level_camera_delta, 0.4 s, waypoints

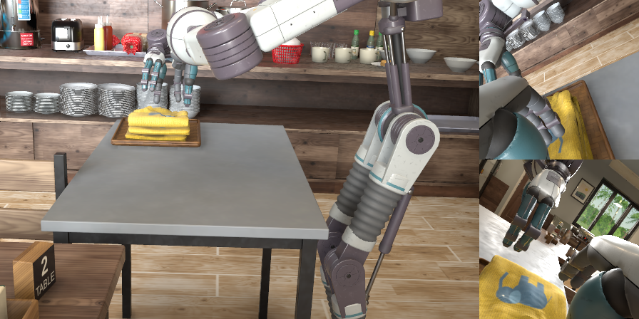R -272 362 1990, -3 88 -47, -6 -47 -88, 112, tips 21 -9 153, 30 124 154, 6 125 155. L -152 347 1839, 1 100 0, 26 -1 -97, 52, tips 21 -22 154, 29 -94 155, 6 -94 155. Base. Camera 487, 1 28 96, 100 -5 0

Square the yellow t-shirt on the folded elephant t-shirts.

R498492485513500499507t500495498i500505499m500505499 L493505515501503501501t500500500i500500500m500499500 B500500500
